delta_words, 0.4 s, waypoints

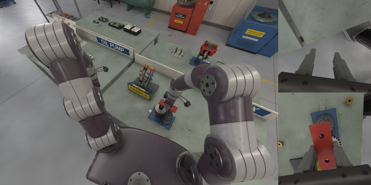R 192 642 324, 0 100 0, -55 0 -84, 42. L -264 580 407, 0 100 -1, 42 -1 -91, 44. Base. Camera 1683, 0 83 55, 100 0 0

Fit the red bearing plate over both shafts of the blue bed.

R left 4 down 6 near 8 tipaway 0 close 10 L away 1 tipaway 0 B500500500
